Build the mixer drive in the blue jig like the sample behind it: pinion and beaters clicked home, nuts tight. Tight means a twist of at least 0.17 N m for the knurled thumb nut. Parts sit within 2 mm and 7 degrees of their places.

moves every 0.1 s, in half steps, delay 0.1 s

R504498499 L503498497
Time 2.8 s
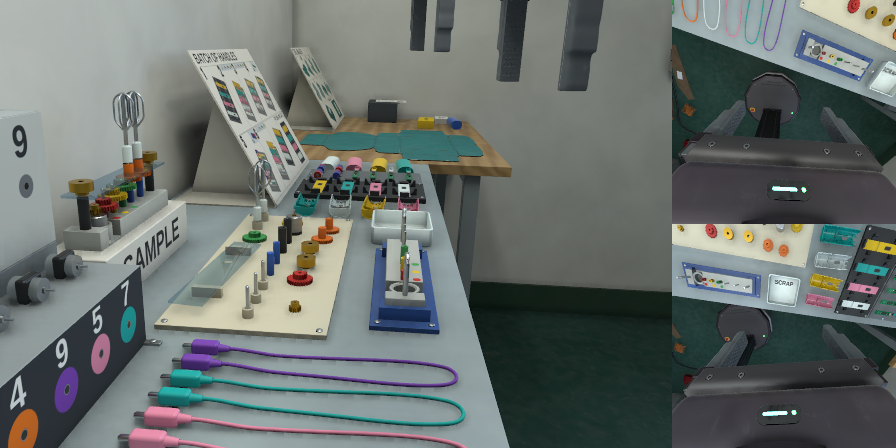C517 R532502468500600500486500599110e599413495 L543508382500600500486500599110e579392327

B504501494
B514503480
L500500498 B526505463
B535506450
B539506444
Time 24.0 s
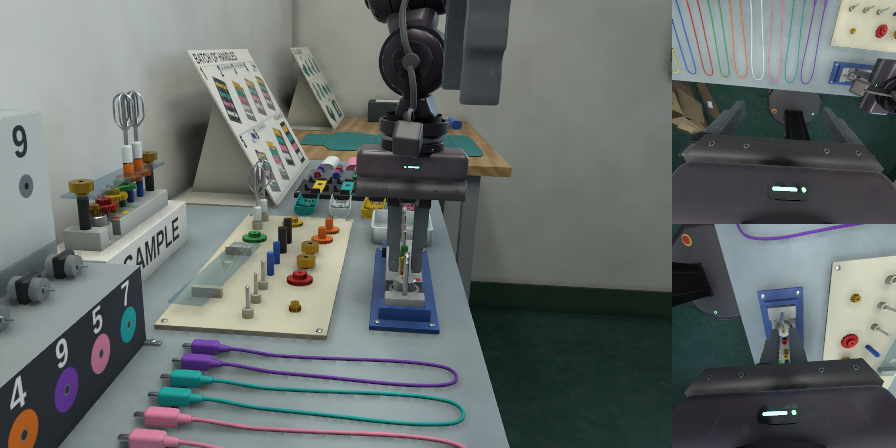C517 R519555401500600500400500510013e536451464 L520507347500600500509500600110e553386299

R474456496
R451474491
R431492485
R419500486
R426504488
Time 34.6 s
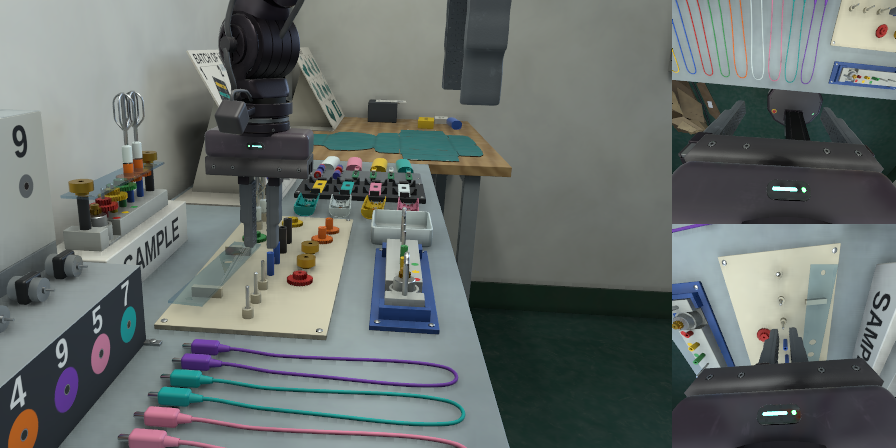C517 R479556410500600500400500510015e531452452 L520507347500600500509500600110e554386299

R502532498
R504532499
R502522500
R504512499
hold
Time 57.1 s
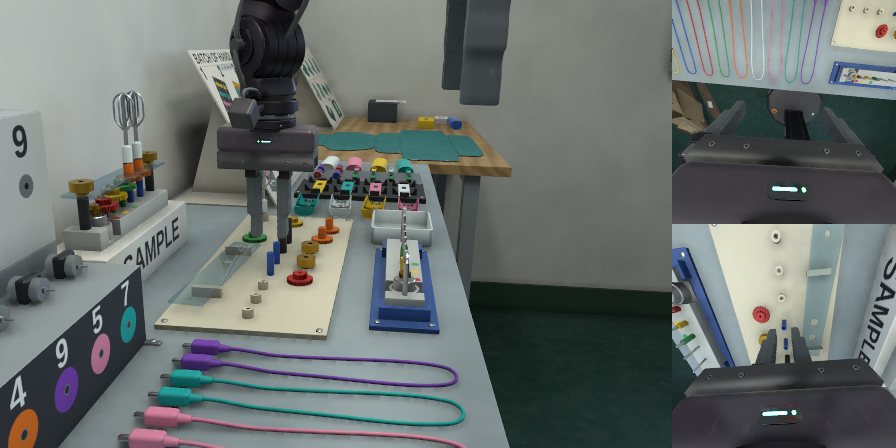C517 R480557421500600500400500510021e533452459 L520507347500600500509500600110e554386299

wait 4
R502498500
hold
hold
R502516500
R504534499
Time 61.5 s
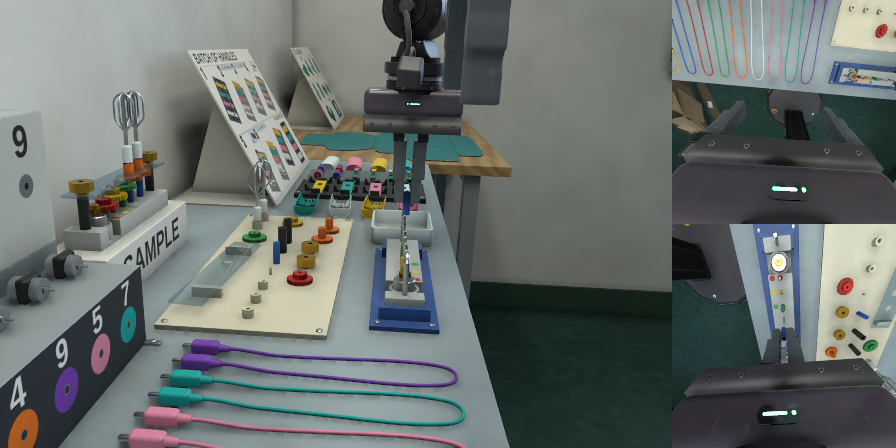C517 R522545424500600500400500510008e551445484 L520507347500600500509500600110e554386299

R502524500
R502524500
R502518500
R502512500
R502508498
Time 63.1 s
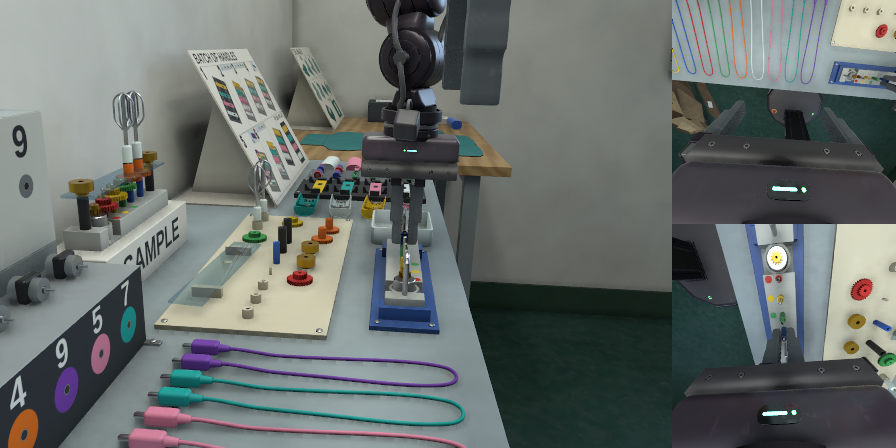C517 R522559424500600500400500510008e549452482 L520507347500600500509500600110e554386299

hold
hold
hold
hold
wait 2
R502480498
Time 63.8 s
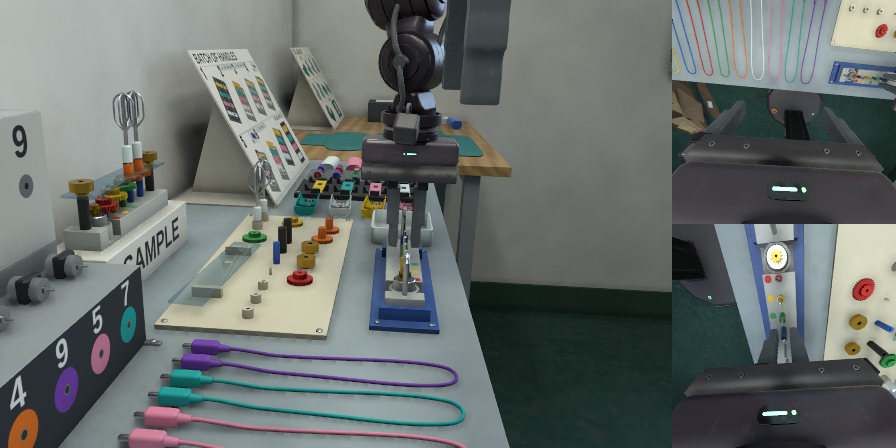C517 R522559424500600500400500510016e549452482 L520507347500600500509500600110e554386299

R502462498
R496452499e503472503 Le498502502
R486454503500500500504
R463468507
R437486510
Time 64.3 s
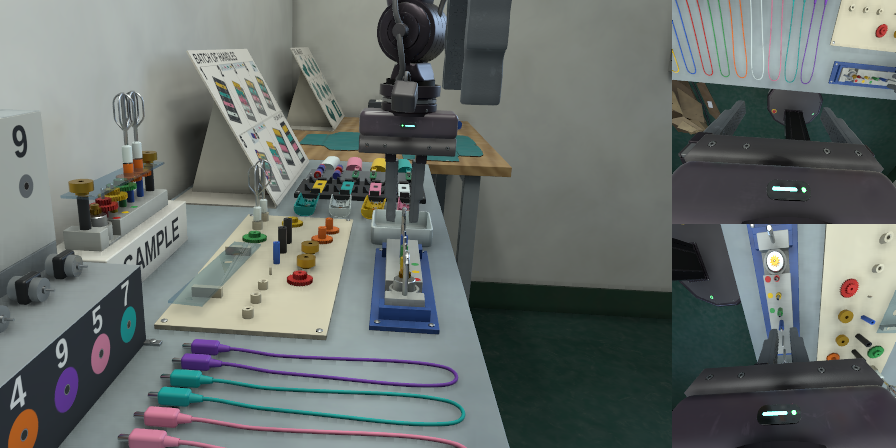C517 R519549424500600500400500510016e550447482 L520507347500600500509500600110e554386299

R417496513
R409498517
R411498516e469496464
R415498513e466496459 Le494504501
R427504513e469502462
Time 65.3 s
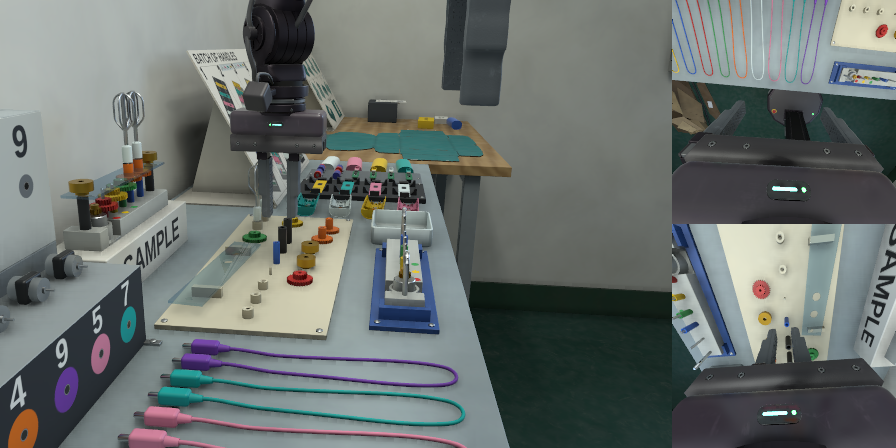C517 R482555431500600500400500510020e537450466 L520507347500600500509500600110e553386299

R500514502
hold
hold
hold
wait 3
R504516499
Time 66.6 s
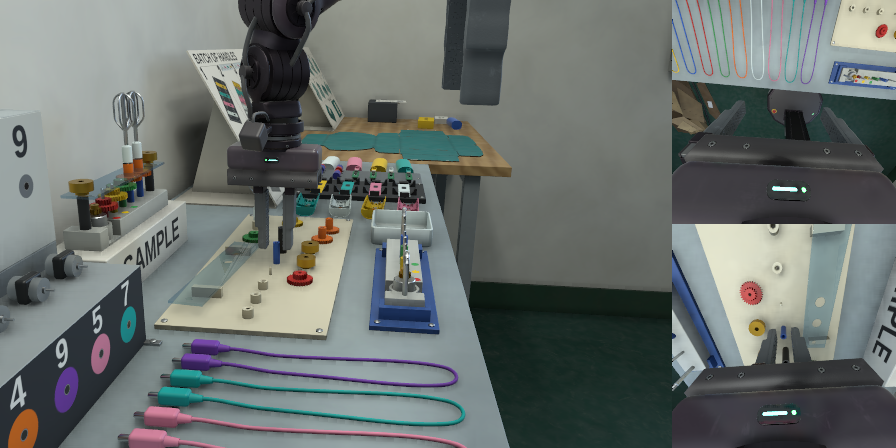C517 R481564431500600500400500510020e536456464 L520507347500600500509500600110e553386299

hold
R502498502500500500488
hold
hold
hold
hold
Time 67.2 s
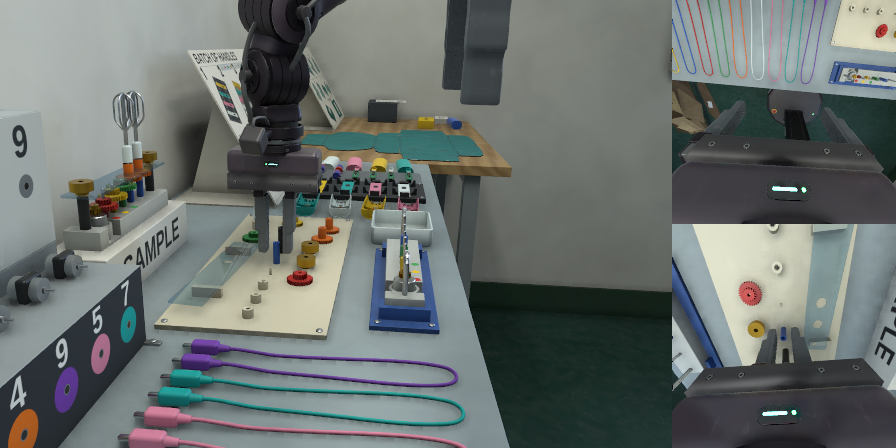C517 R481565431500600500400500510016e536456464 L520507347500600500509500600110e553386299

hold
R502498498500500502497
hold
hold
R502498500
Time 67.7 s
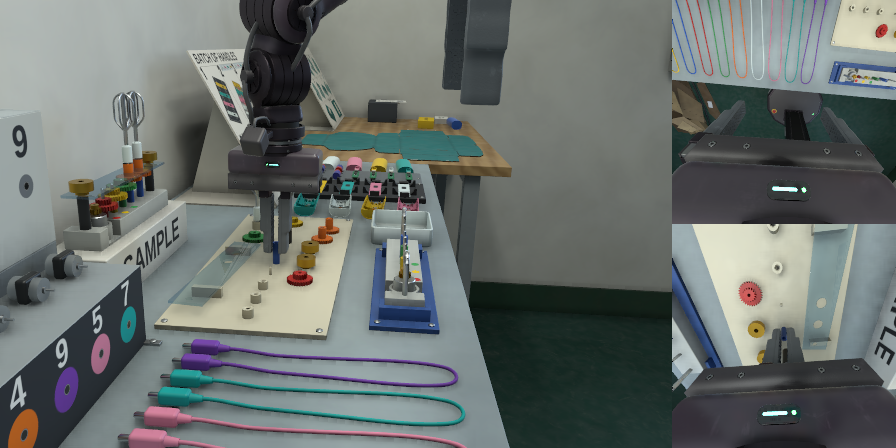C517 R481565431499600500400499510008e536456464 L520507347500600500509500600110e553386299

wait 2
R504482499
R512468499
R537458500
R564456500
R582454500e534468552
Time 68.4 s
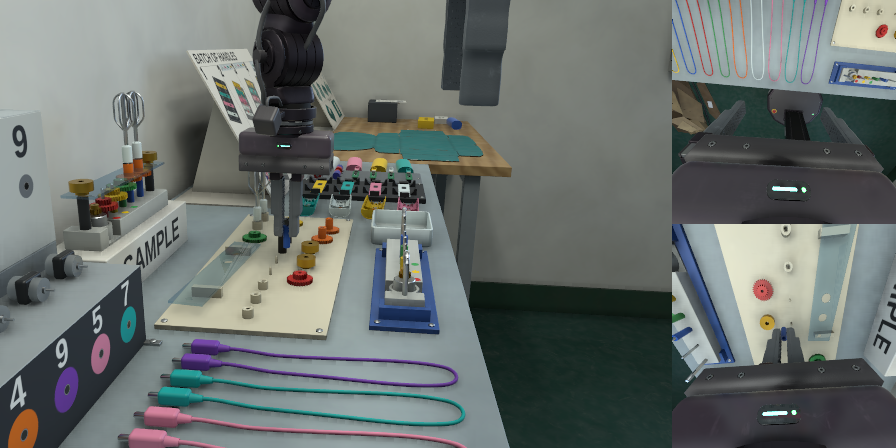C517 R489556431499600500400499510008e540451471 L520507347500600500509500600110e553386299

R593454501
R598456500
R598458498
R590466500
R578478501e532492525
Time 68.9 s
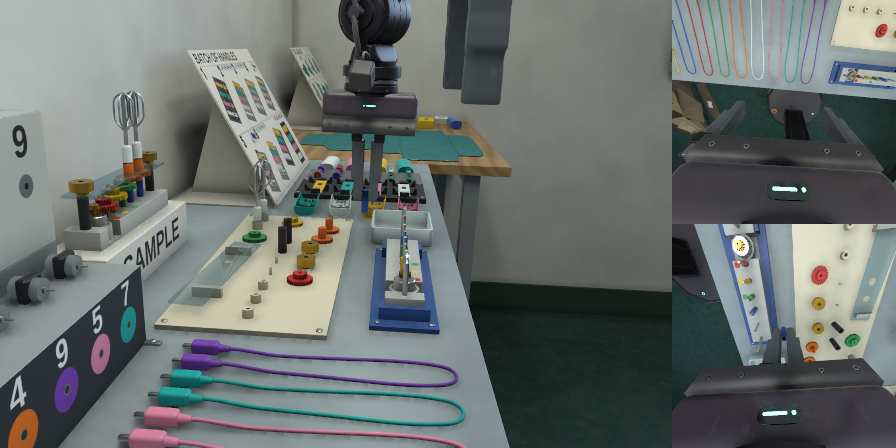C517 R514545431499600500400499510008e554445486 L520507347500600500509500600110e554386299

R555494500e520494516
R533504499
R516506496500500498500
hold
hold
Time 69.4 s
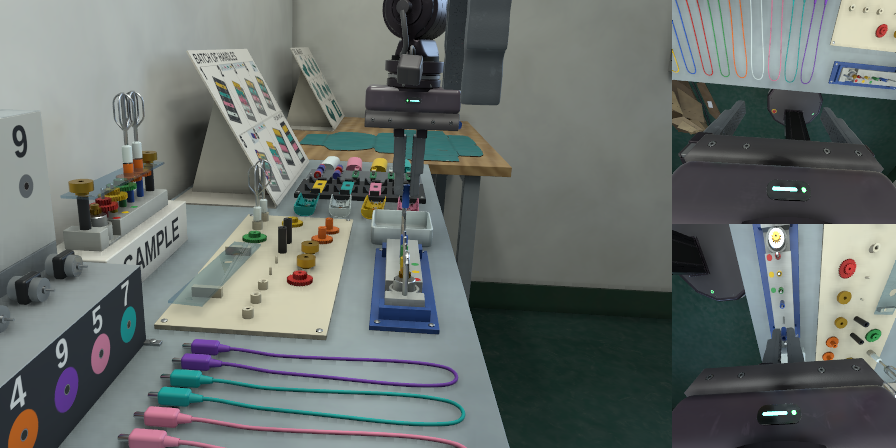C517 R522545431499600500400500510008e557445488 L520507347500600500509500600110e553386299

hold
hold
hold
hold
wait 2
R502512500
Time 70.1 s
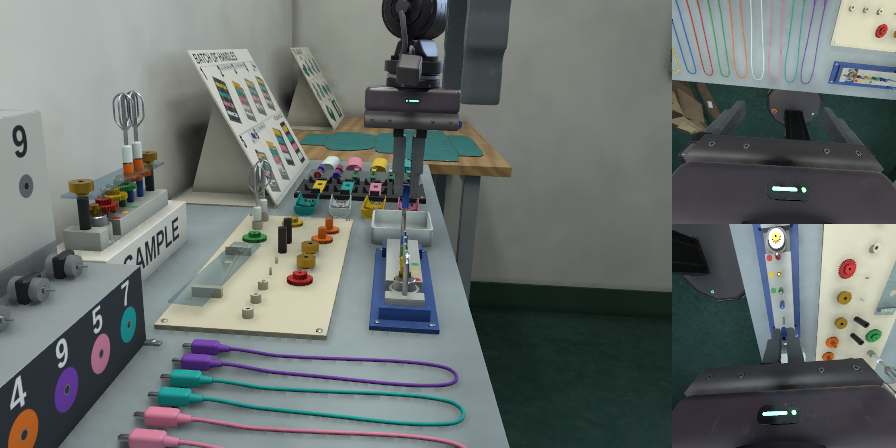C517 R522545431500600500400500510008e557445488 L520507347500600500509500600110e554386299

R502524502
R502524502
R504518499
R502514498
R502508498
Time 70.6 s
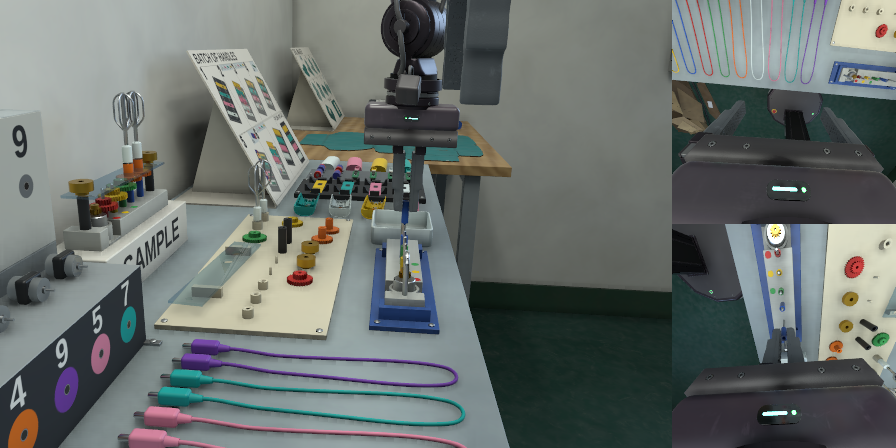C517 R522551431500600500400500510008e556447488 L520507347500600500509500600110e554386299

hold
R502500500
hold
hold
R502510500
R502522500
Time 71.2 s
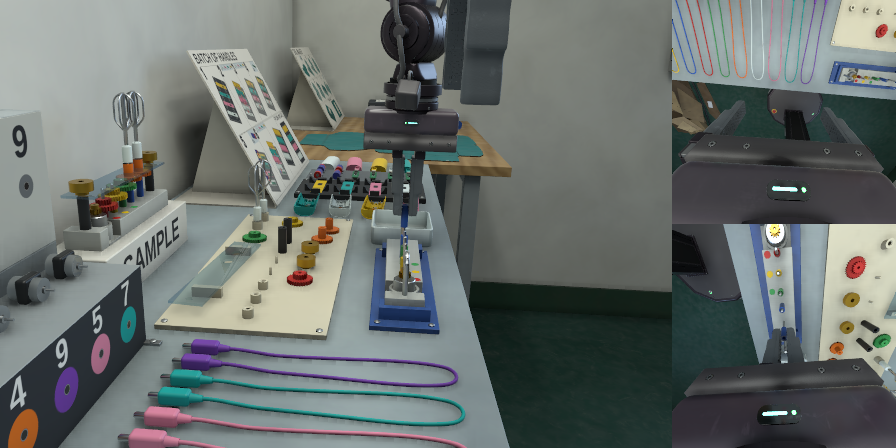C517 R522552431500600500400500510008e556448488 L520507347500600500509500600110e554386299

R502528500
R502526500
R502520500
R502514500500500500508
R502508500
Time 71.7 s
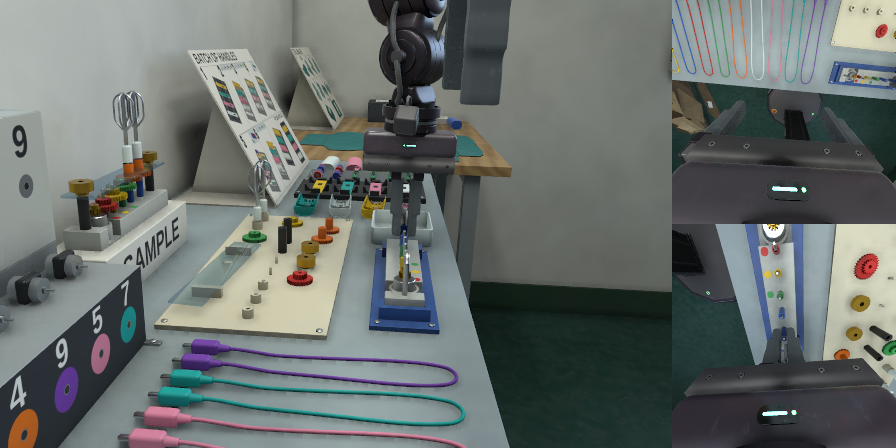C517 R522559431500600500400500510008e554452487 L520507347500600500509500600110e554386299

hold
hold
hold
R502498498
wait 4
R502498498
hold
hold
hold
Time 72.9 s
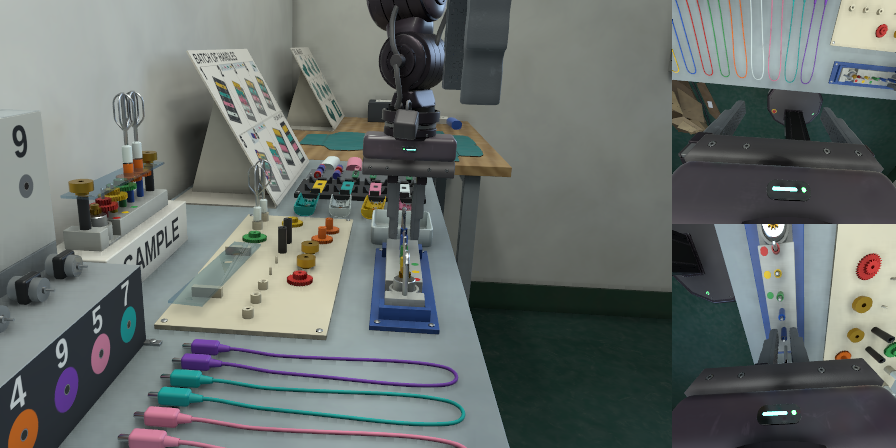C517 R522559431500600500400500510016e554452486 L520507347500600500509500600110e554386299

R502478500
R502458498
R497452495e498474498
R486456491502500500510
R461472480
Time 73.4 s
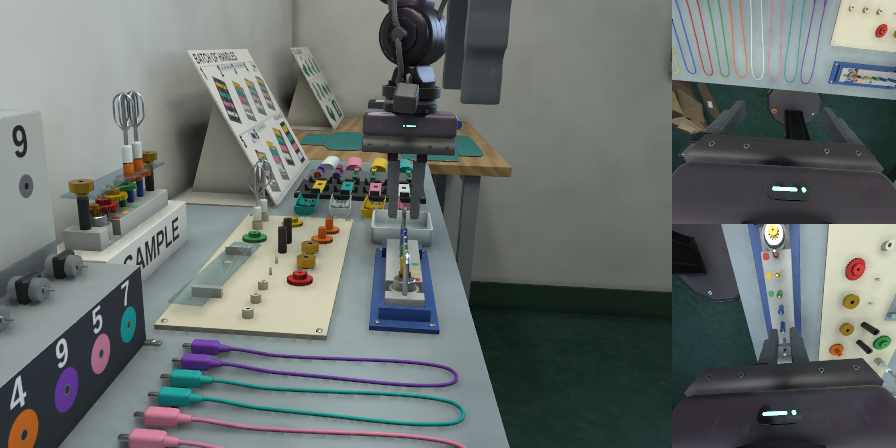C517 R521550430500600500400500510016e554447487 L520507347500600500509500600110e553386299

R438490469
R421498461
R414498456
R416498458e446500436
R426498462e455500437
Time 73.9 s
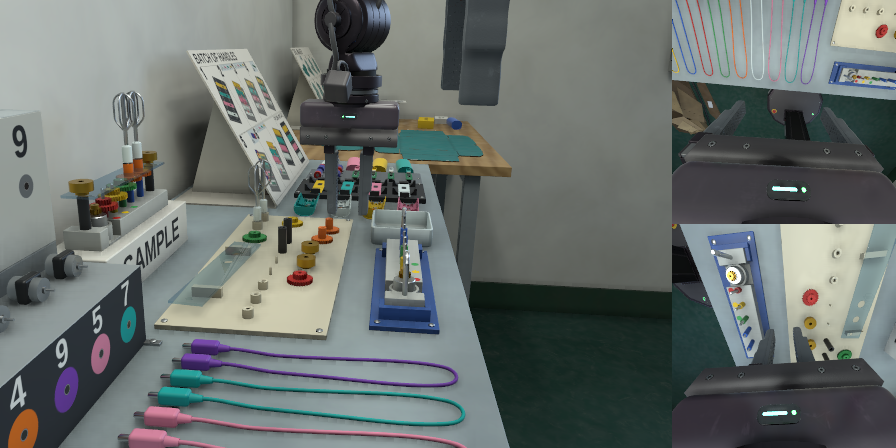C517 R499549420500600500400500510026e541447472 L520507347500600500509500600110e553386299

R444506472
R463518480
R481538490
R496556499
R500548502
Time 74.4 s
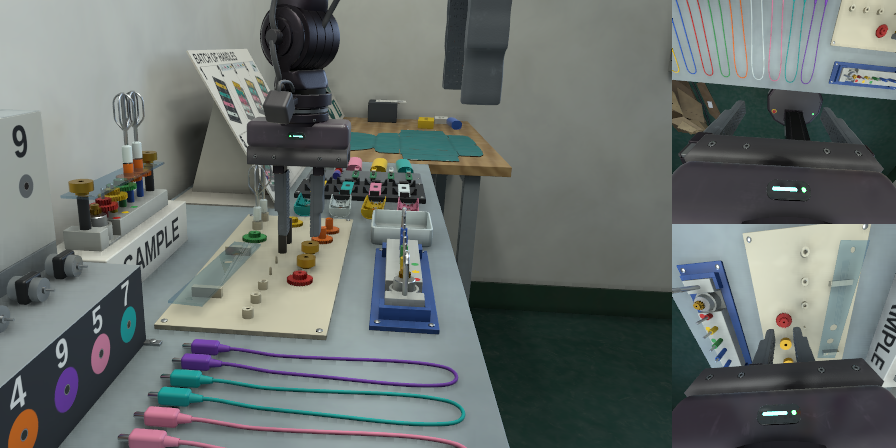C517 R490557415500600500400500510026e535452462 L520507347500600500509500600110e554386299

R502532500
R504516499
hold
hold
hold
hold
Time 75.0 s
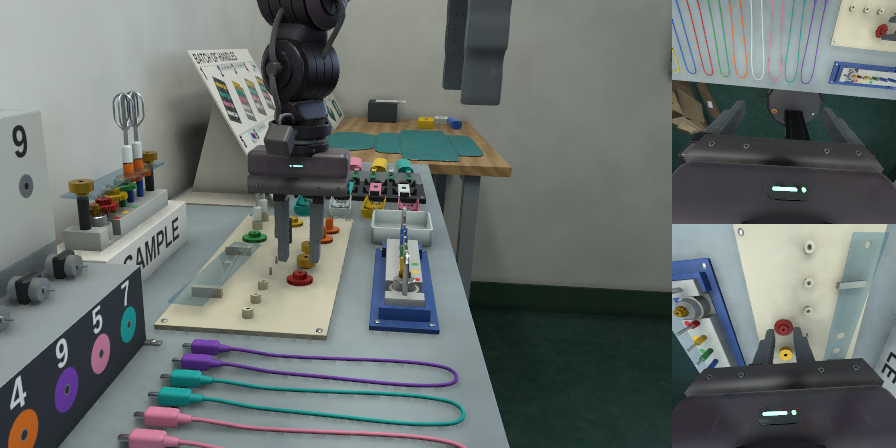C517 R490562415500600500400500510026e535455461 L520507347500600500509500600110e554386299

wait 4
R502498502
hold
hold
hold
R502512502
R504526501
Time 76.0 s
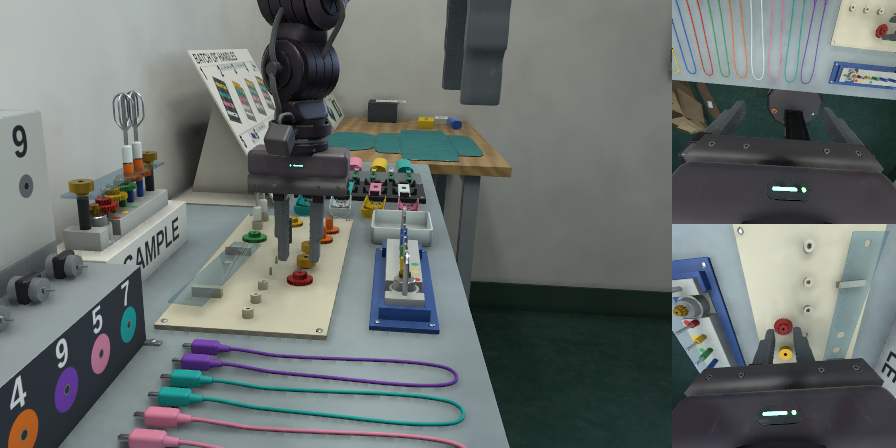C517 R490563416500600500400500510026e535455461 L520507347500600500509500600110e554386299

R504526501
R502516500
R502508498
hold
R502498500
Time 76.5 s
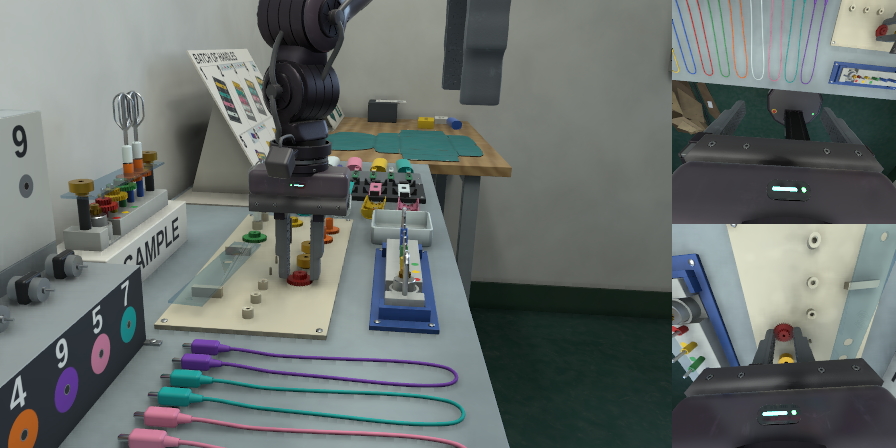C517 R490567415500600500400500510026e534458460 L520507347500600500509500600110e554386299

R502498502500500500485
hold
hold
hold
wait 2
R507484496
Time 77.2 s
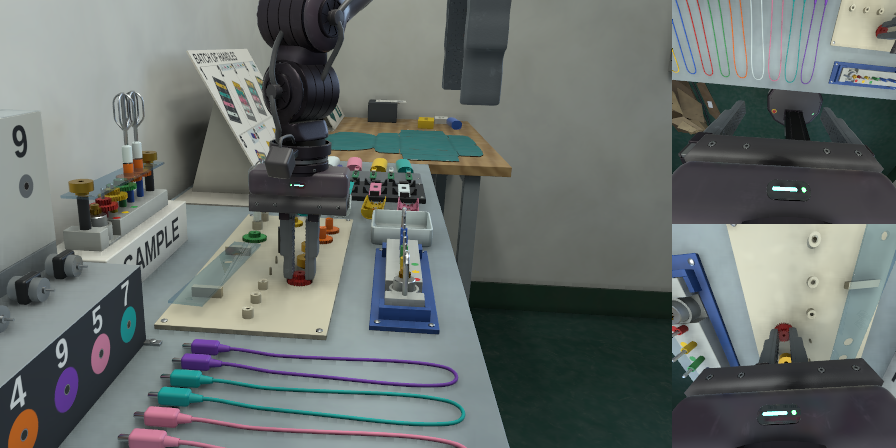C517 R490567416500600500400500510015e534458460 L520507347500600500509500600110e554386299

R519466494e502478510
R536450488e506472519
R554442484e512468526
R565438479
R569440478
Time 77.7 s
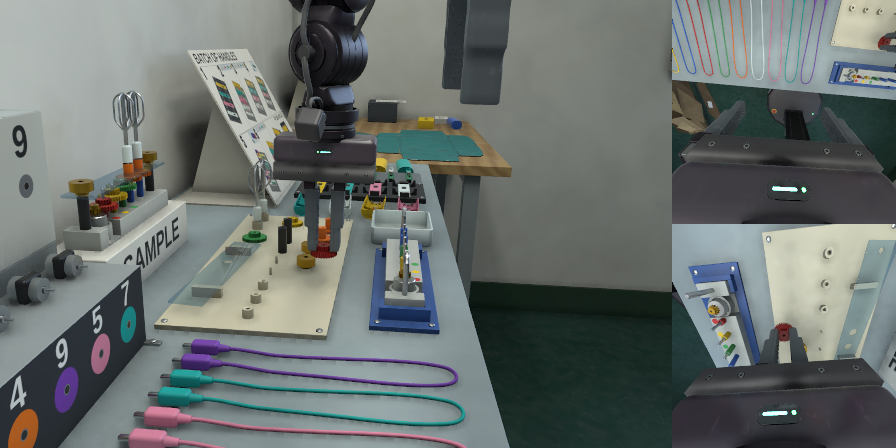C517 R501554412499600500400499510015e537450467 L520507347500600500509500600110e553386299

R569442478
R567446479
R561456478
R549468483
R534486488e500490500
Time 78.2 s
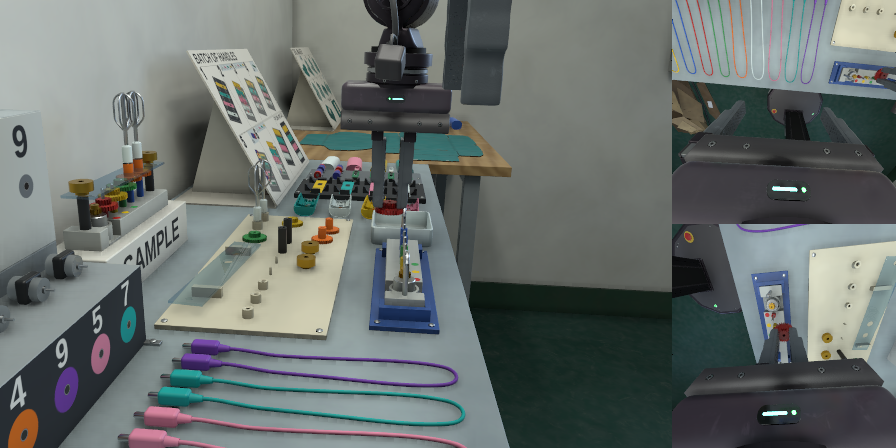C517 R517541407499600500400499510015e540445471 L520507347500600500509500600110e553386299

R521500493
R511504495
hold
R502500500
hold
hold
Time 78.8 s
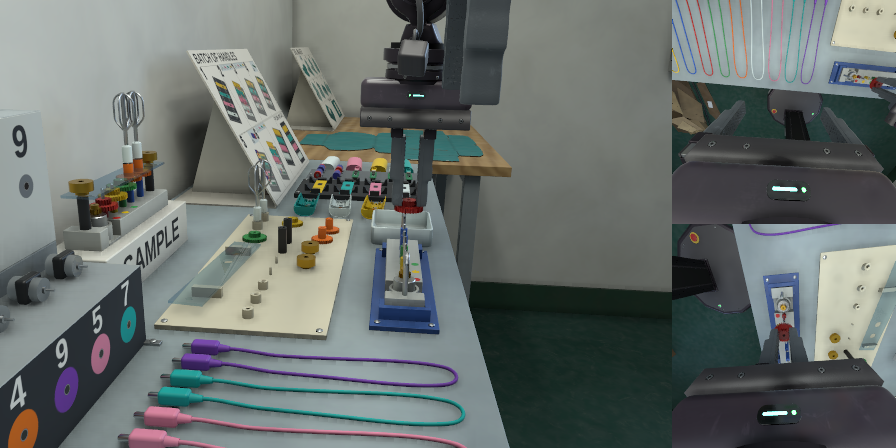C517 R520541406500600500400500510015e540445470 L520507347500600500509500600110e554386299

hold
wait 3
R502514502
R503530503
R502540502
R502542500
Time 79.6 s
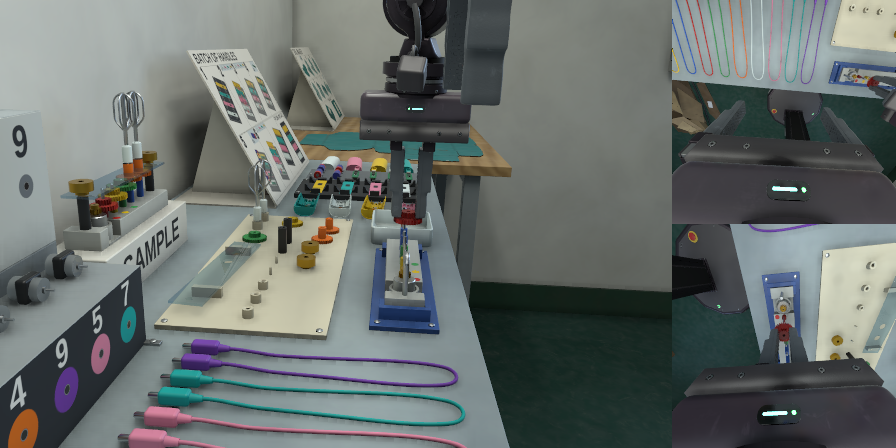C517 R520547406500600500400500510015e539448470 L520507347500600500509500600110e554386299

R502534500498502502500
R502524500
R502514500500500500500
R502510500
hold
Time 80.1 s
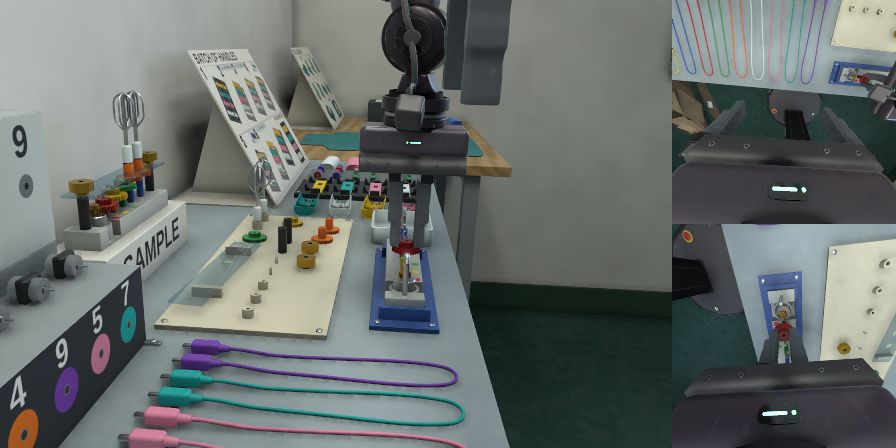C517 R520554406500600500401500510015e539452469 L520507347500600500509500600110e554386299

hold
hold
R502510500
R502522500
R502524500
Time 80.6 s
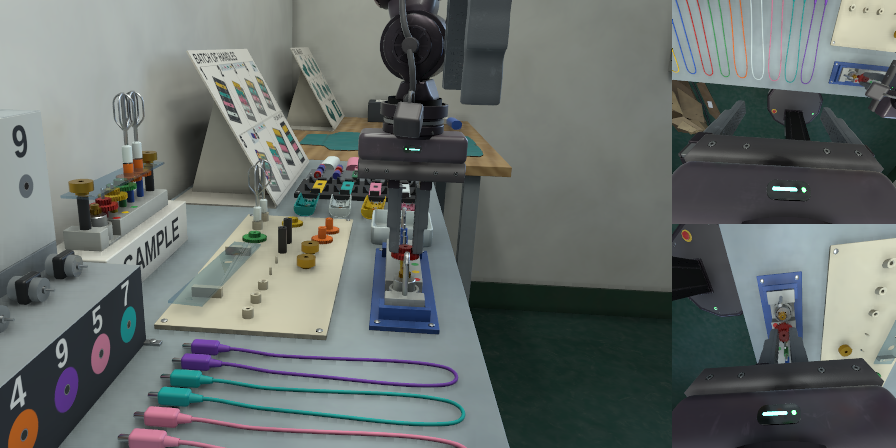C517 R520557406500600500401500510015e539454469 L520507347500600500509500600110e554386299

R502518500500500502510
R502508500500500502508
hold
hold
hold
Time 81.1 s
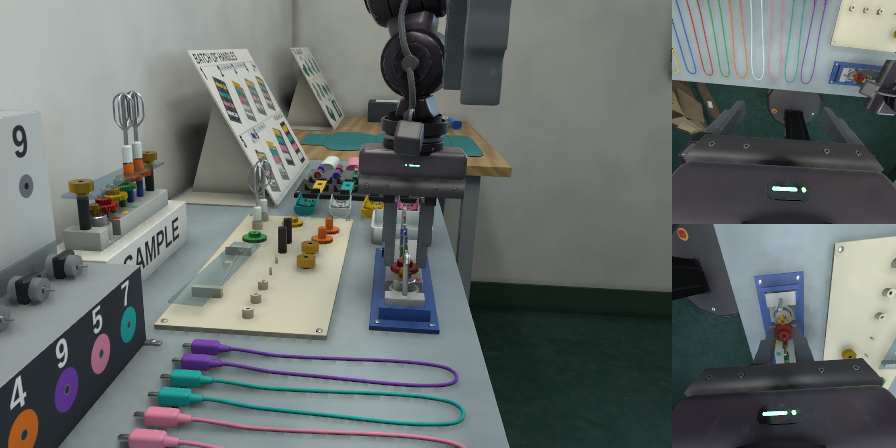C517 R520559406499600500401499510025e538455468 L520507347500600500509500600110e554386299

hold
hold
hold
R502478500e501486504
R502456502e501470504
R496452511500494500500
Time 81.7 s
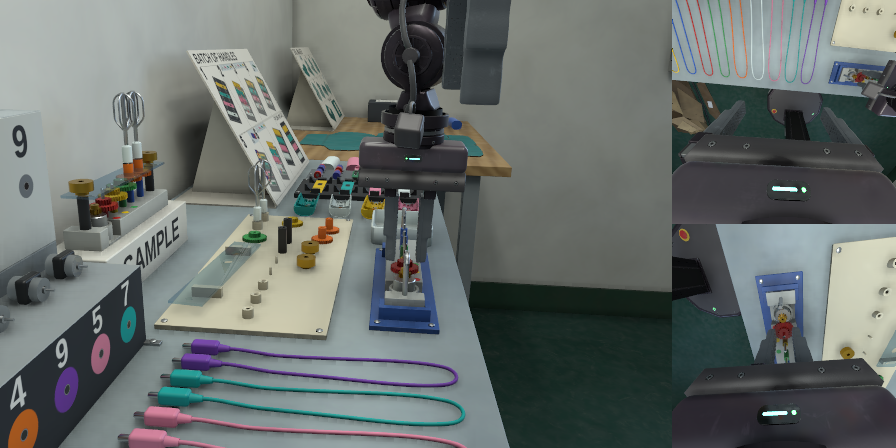C517 R520554406499600500401499510023e539452469 L520507347500600500509500600110e553386299

R489458523500484500503
R476472549500470500500
R464490574500456500500
R457498588500448500500
R454500593500444500500
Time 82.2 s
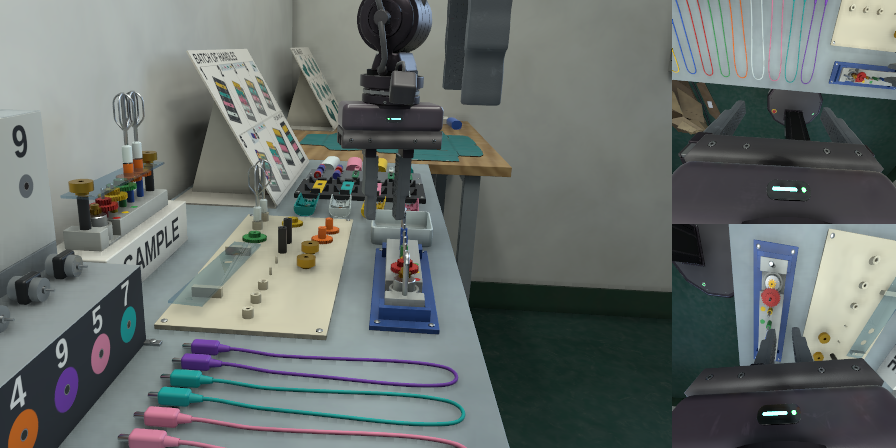C517 R512549421499600500403499478026e546446478 L520507347500600500509500600110e554386299

R452498593500444500500e524480523
R454498593502442500500
R454498593502442502500
R453498591500444502500
R452498593500444500500e508504508
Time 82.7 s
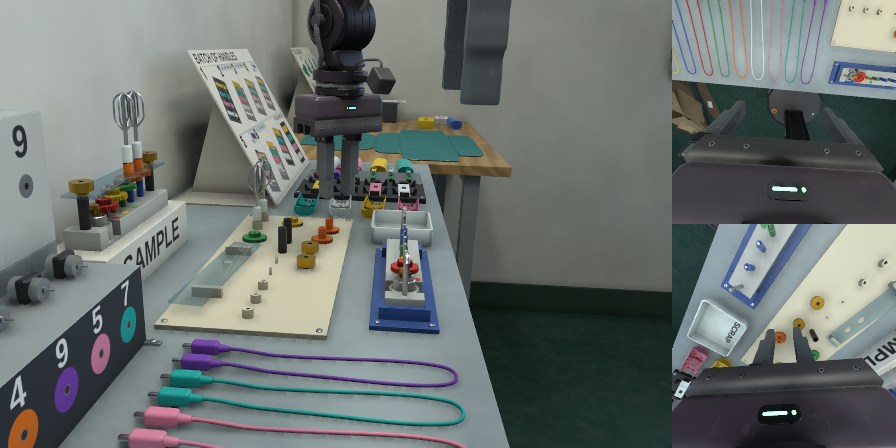C517 R498549448500600500428500431026e552441484 L520507347500600500509500600110e554386299

R453498591500444500500
R459500581502448502500
R464502568502456502500e490510492
R473512553500462502500e490528492
R479524542500466502500e488532491
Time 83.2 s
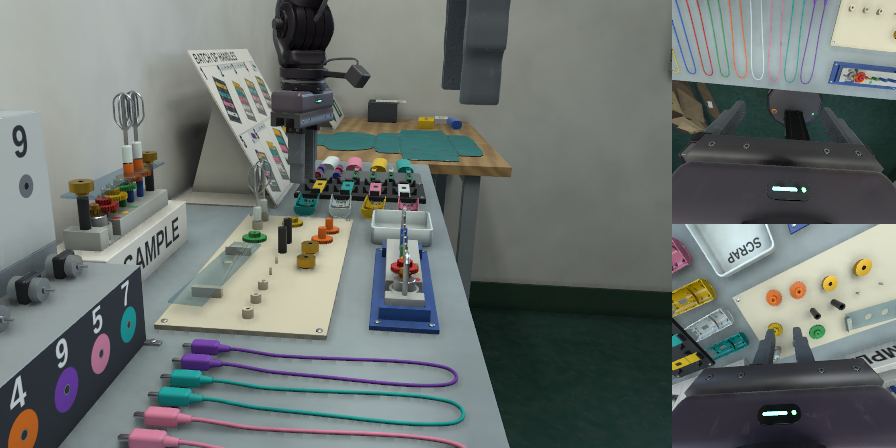C517 R487550469500600500466499406026e551445484 L520507347500600500509500600110e554387299

R484538530500470500500e478534485
R490546519500470500500e476526477
R496542509502476502500e483522481
R498528502502486502500e491524488
R504514499500494500500
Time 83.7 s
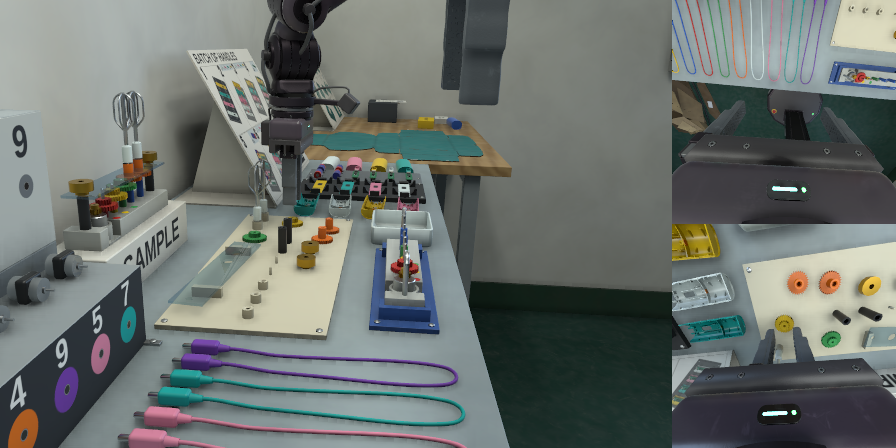C517 R484561474500600500489500401026e548451480 L520507347500600500509500600110e554386299

hold
R502498498
R502498498
hold
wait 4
R503496495
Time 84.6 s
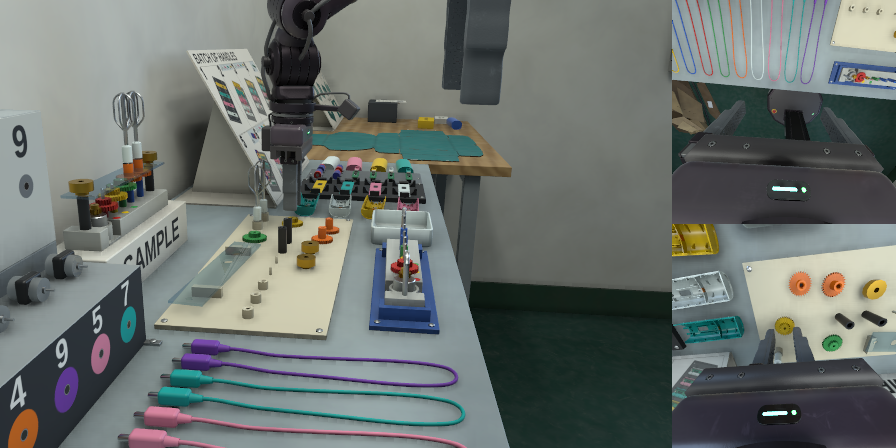C517 R484562474500600500490500401026e548452480 L520507347500600500509500600110e554386299

hold
hold
hold
R503512497
R505524495
R505524495
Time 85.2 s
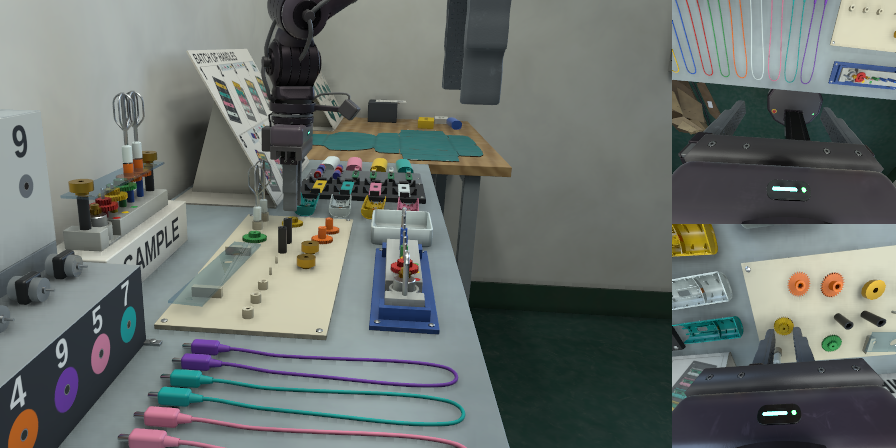C517 R484564474500600499490499401026e547454480 L520507347500600500509500600110e554386299

R503518497
R502508500
hold
hold
R503498497500498500486
hold
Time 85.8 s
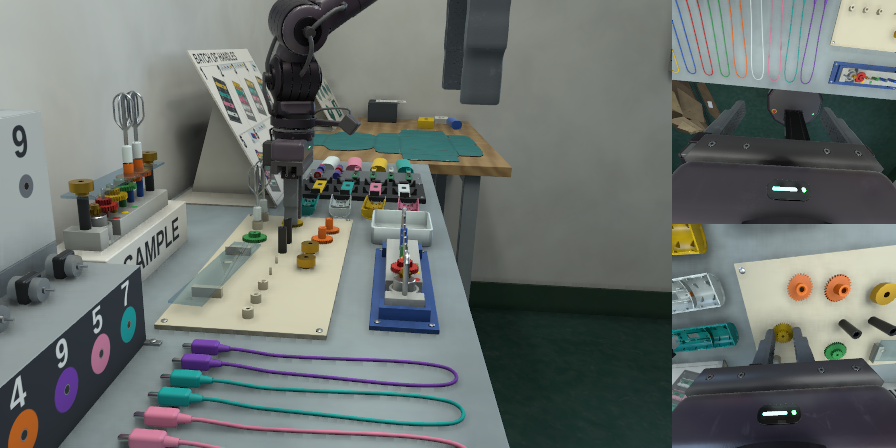C517 R484567474500600499490499401026e547455479 L520507347500600500509500600110e554386299

hold
hold
hold
hold
hold
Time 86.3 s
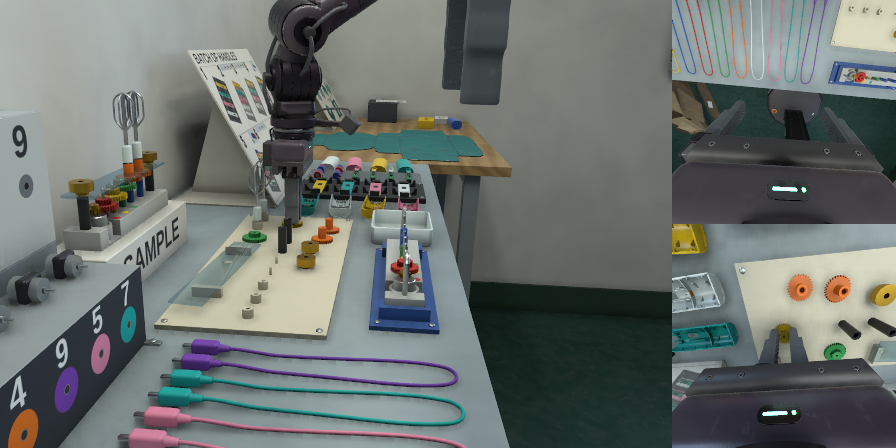C517 R484567473500600499491499400015e547455479 L520507347500600500509500600110e554386299

hold
R506484490500506502496
R514472478500514502500
R526462459500528500500
R537458438500544498500
R545460426500554498500
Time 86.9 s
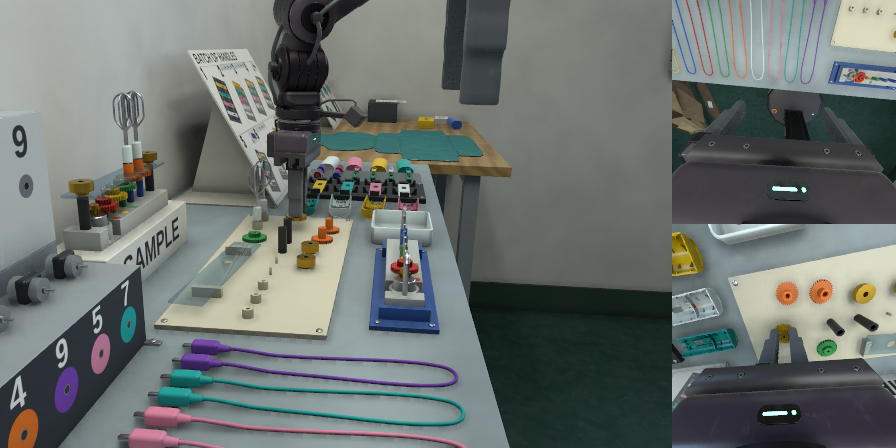C517 R488561467499600500474499403014e551452484 L520507347500600500509500600110e554386299

R547462419500558500500
R547462419500558500500
R547464419500558498500
R549464419500560498500e493494495
R549464419500560498500
